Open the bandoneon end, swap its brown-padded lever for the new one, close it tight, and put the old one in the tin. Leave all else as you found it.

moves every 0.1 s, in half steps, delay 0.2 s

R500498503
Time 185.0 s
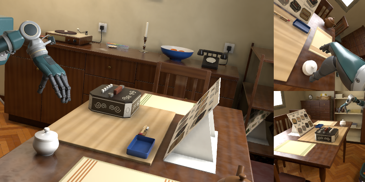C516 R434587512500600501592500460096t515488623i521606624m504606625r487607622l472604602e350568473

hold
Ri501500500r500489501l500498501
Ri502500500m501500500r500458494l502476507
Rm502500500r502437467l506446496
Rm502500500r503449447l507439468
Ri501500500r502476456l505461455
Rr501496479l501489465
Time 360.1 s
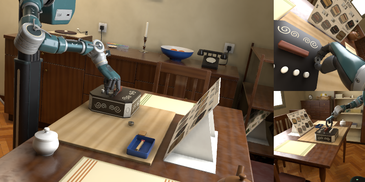C516 R479609608500600501585501447016t514531624i524563625m506561624r490543556l478541551e395549563

R497502503497532500500t500499500i500502500m500502500
Rt501498500i500502500m500502500
R498500501498502501500t501498500i500503500m500503500
Rt501495500i499505500m500505501r500498503l500499503
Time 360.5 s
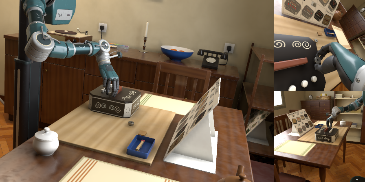C516 R479610608500600500558500419021t514529625i525565626m506563624r490543556l478541551e402558571

Rt501496500i499504500r500499503
R500498503i499502500r500498507l501498506
R500496503500482500500m500502500l500499504
R504494502500452500500r500500504l500500502
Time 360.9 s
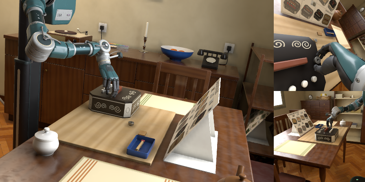C516 R479610608500600500558500418030t515524625i524570626m506568625r490542559l478540553e403558572

R504494502500420500500r500500502l500500502e460450447
R503494503501396502500r500500502
R501494504501388502500
R500492503502392499500l501500502e464426454
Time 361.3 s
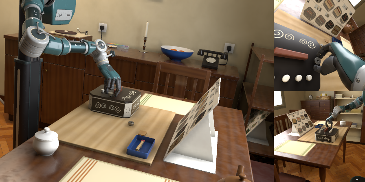C516 R479609608499600499586500450031t515524625i523570626m506569625r490541564l478539557e398553566

R500492503502400499500t500501500r500499501
R500492503503416500500
R501494504503430500500e517440483
R500496503502438499500
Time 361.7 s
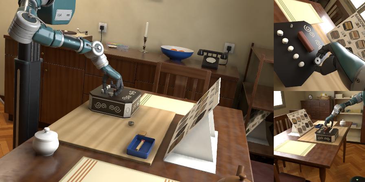C516 R479608608499600499597501524031t515524625i523570626m506569625r490540566l479539559e392538556

R501496502502440499500
R501496502501440502500
R501496502500438500500
R500498506500438500500e516528513
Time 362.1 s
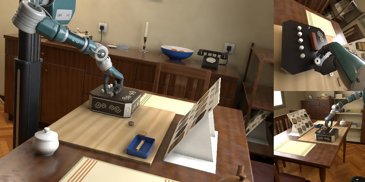C516 R480607609500600499576501565030t515525625i523570626m506569625r490540566l479539560e396528554

R498498507500428500500e519556523
R497500505501406502500
R498502504501388502500
R500502506501380502500
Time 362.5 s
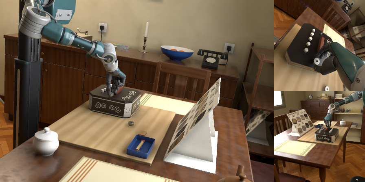C516 R480607609500600499534501594030t515525625i523570626m506569625r490540566l479539560e401532556

R497506505498378501500
R497506503498378501500
R496504501498380501500t500505500i500495500m500496500e589482561
R497502500497380500500i500494500
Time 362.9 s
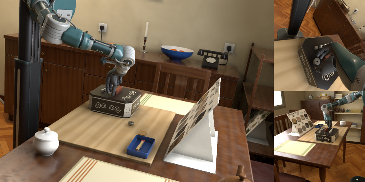C516 R479608610500600501449500586030t515525625i523570626m506569625r490540566l479539560e418537566

R497502500497386500500t500501500i500494500m500495500e563478549
R498502501496400501500i500494499m500495500
R498500501496426501500i500494499m500495500
R497498500497462500500i500497500m500495500
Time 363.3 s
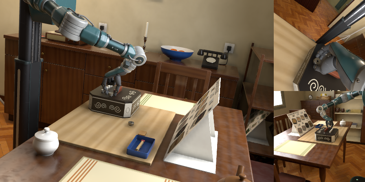C516 R479609609500600502402500519024t516525625i523564626m506565625r490540566l479539560e434533578

Ri500501500m500495500
Ri500501500m500495500
R501500502497512500500m500495500
R501500502497542500500t501508499i500496500m500498499
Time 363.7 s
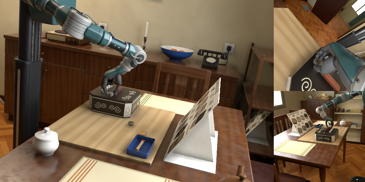C516 R479609609500600501400500494020t515525625i524562626m506559625r490540566l479539560e437532580

R501500502499574498500t501514497i499493498m500495497r500500497l500500498e479510481
R501502502500600497500t502520494i499490497m499492495
R500502500499614498500t502520494m499491495r500500497l501500497
R500500500500620500500r500500497e431514446
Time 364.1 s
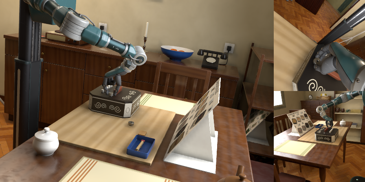C516 R479609610500600499405500532017t514528625i524561626m507559626r490540565l479539559e435533579

R500500500502622499500t504518495i498491497r500500497l501500498
R500500500500622497500r500500497l500500498e407504440
R500500500499620498500r500500497l500500498
R497500500499616498500
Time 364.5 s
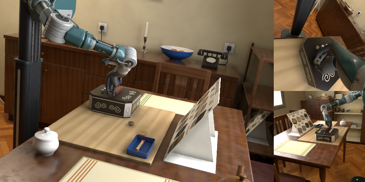C516 R480609609500600500464500593016t514529624i524561625m506559625r491540561l479539556e421536568

R497500500500610497500r500501497l500501498e418486459
R497500500502594499500
R497500500502580499500
R496500501500572497500i498490496r499501499l500501498e461498488
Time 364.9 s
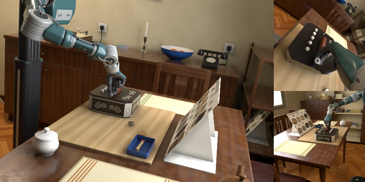C516 R480609609499600499544501590016t514529624i524561625m506559625r491540558l479540553e402535558

R495500504500572497500e455528499
R495500504500572500500e449560511
R495500504500574500500m500492497r500501499l500501499e453578524
R497500505499580498500e459590538
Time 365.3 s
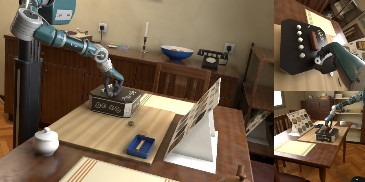C516 R480609608499600500584501555016t514529624i524561625m506559625r490541557l478541551e393535555

R495500504497592497500
R495500504499604498500
R498500504499614498500
R498500504499616498500t502512497i499492498m500494498r500501500
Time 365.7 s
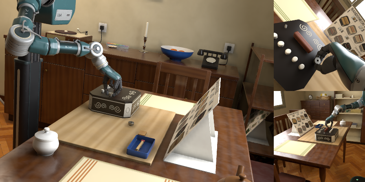C516 R480609608499600500600501495016t514529624i524562625m506559625r490542556l478542551e386552562

R498498504499602498500t501504499i500498499m500498499
R498498504497580500500t500499500i500501500m500501500r500499500
R498498504497546500500i500502500m500502500r500499500
Rt501499500i500503500m500502500
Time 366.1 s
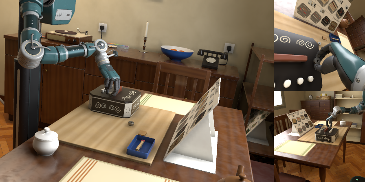C516 R479609608500600501568501427018t514528625i524562625m506559626r490543556l478542551e392568577

Rt501498500i500503500m500502500
R500500503500492500500t501495500i500505500m500508500r500500502l500499501
R500500503500464500500r500501504l500499503e486476468
R500498503500434500500t501499500r500499504l501498506
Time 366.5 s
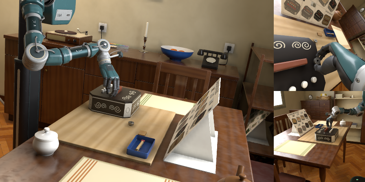C516 R479609608500600500558500419023t514526625i524565625m506562626r490542556l478542551e395572582

R500496503500406500500l500499504
R500494503501388502500i500501500r500497504
R500492503501386502500t500501500l500500502e468418428
R501492504502392499500r500499503e487418441
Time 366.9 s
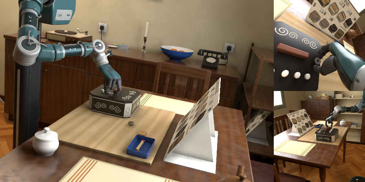C516 R479609608499600500592501461030t515523625i524568625m506569626r490541560l478540556e389564572

R501494504502404499500r500500502e505422454
R500494503503414500500r500501503l501499503
R500494503503420500500r500501501
R500494503502422499500r500501501l500500501
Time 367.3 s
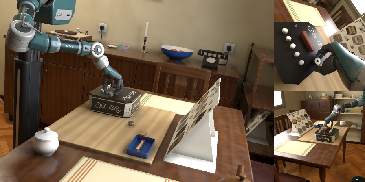C516 R480608609499600499594501535030t515524625i524569625m506569626r490539564l478540557e387548560

R500494503502420499500
R498496504501420502500
R500498506501410502500l500499500
R500500506501396502500
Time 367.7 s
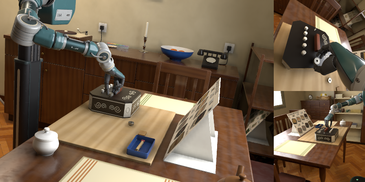C516 R480607609500600499559501581030t515524625i524569625m506569626r491540566l478540559e393541557

R500502506501386502500
R497504505501380502500m500501500
R495506507500378503500m500503500e602492555
R497504505498378501500t500501500m500499500e599476555
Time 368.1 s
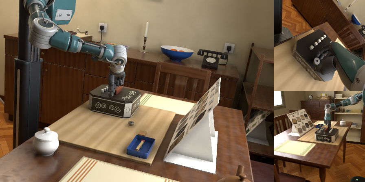C516 R480607609501600500486500599029t515524625i524569625m506567625r491540566l478539559e408542563

R497502503498378501500t500506500i500496500m500495500
R496502498497380503500
R496502498496390501500t500505500i500496500m500495500e555482543
R497502503497406500500t500500499i500496500m500495500e543470529
